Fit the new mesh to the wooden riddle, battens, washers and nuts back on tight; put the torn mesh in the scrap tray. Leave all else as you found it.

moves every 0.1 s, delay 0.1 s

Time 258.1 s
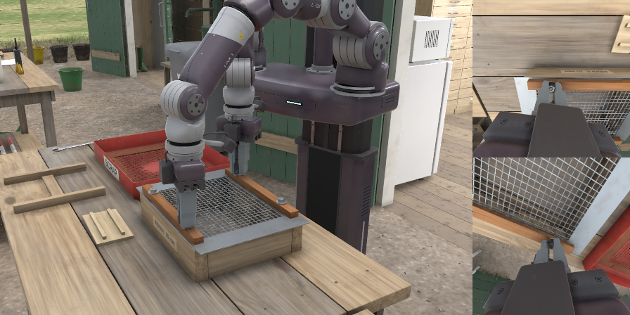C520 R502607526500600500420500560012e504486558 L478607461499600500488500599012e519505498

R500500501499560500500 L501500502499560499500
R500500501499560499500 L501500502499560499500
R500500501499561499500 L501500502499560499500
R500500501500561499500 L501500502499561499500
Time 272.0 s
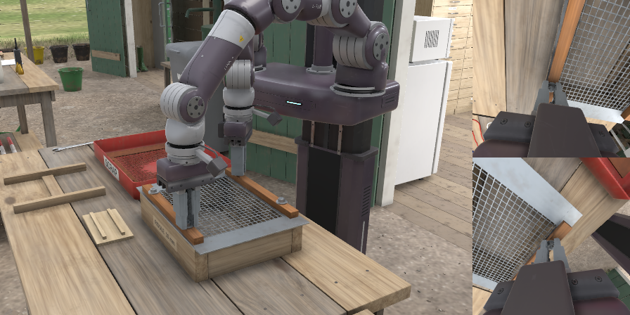C520 R502608526500600500520500598013e504487557 L478608461499600500584500554013e519506498

hold
L501500502
R500499501
L500498501
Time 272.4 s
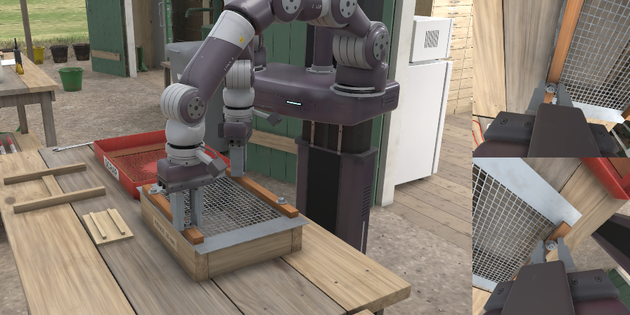C520 R502608526500600501520499598026e504487557 L478608461500600501585500553026e519507498

R500495501 L500494502
R500490502499500500500 L501488502
R496482505 L504481504
R491475510 L508475507
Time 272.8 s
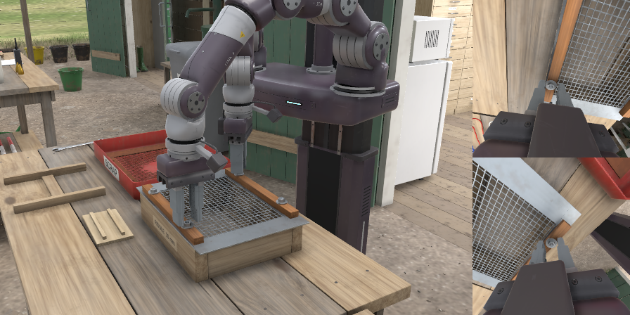C520 R502605526500600500520500598026e504485558 L478605461499600500585500553026e519505498

R483472516 L515472511
R477474523 L521472515
R470477528 L527475519
R466479532 L530478521
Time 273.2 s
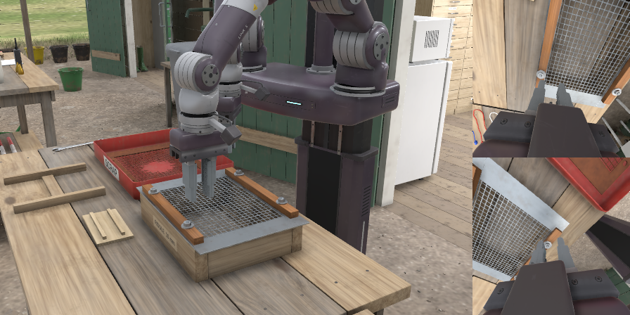C520 R494594533500600499520501598026e500477568 L485594466499600500585501553026e525494502

R464480534 L532480522500500499500
R464481534 L532481521
R463481534 L532481521
R463481533 L532481521
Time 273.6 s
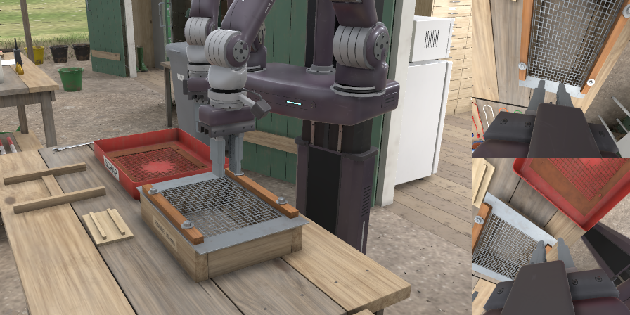C520 R477585548501600499520501598026e493468584 L499585475499600500585501553026e536478511

R463481534 L532480522
R464482534 L531480522
R467483531 L529482520
R471486527 L525485517
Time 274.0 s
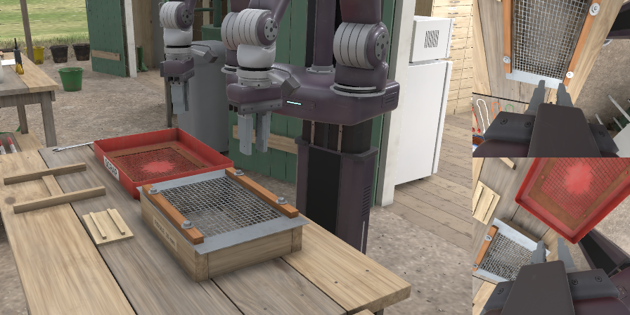C520 R464578559501600499520501598026e491465592 L511578482499600500585501553026e545471517

R478489520 L518489513
R485493514 L512493509
R493497508501500501500 L506497505
R497499504
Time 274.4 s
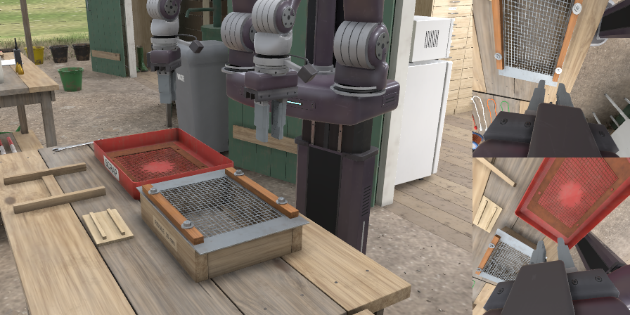C520 R456574566501600499520501598026e490463598 L518574487499600500585501553026e552466523

hold
L500499501
hold
hold
L501499503
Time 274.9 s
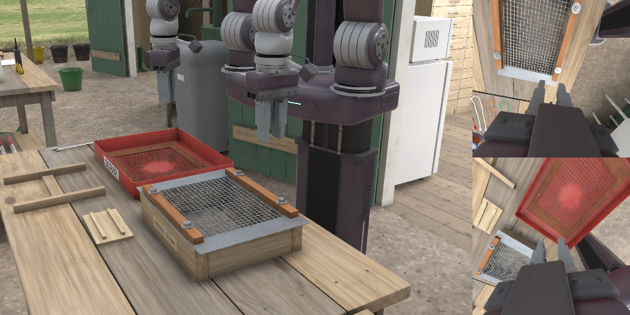C520 R456574566500600500520500598026e490463598 L518574486500600500585500553026e552466523

R501500503
L501499503
hold
hold
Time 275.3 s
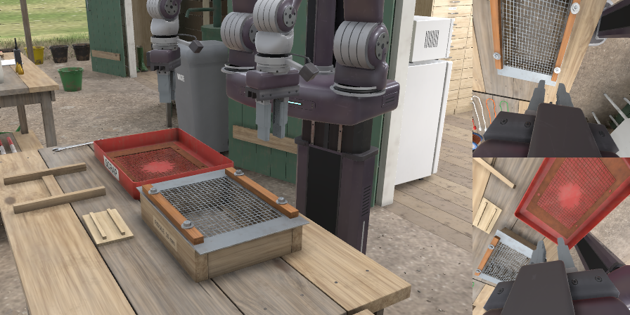C520 R456574567500600500520500598026e490463598 L518573487500600500585500553026e552466523

hold
hold
hold
hold
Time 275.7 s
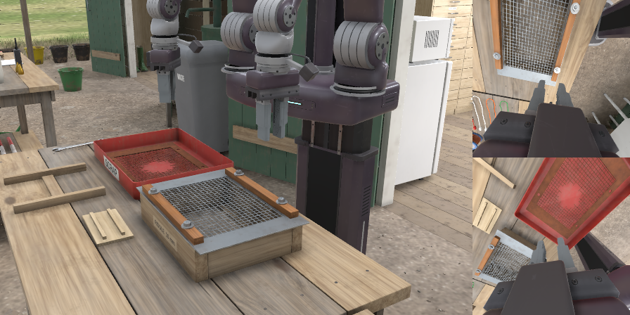C520 R456574567500600500520500598026e490463598 L518573487500600500585500553026e552466523

hold
hold
hold
hold
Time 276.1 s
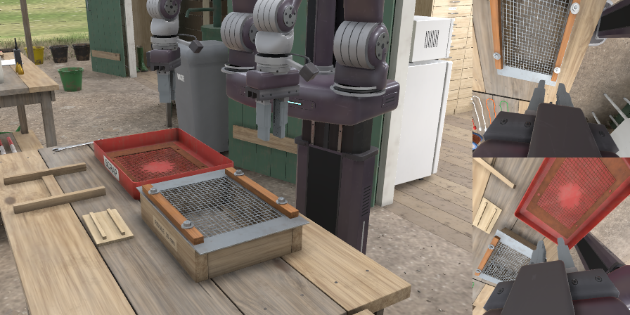C520 R456574567500600500520500598026e490463598 L518573487500600500585500553026e552466523

done
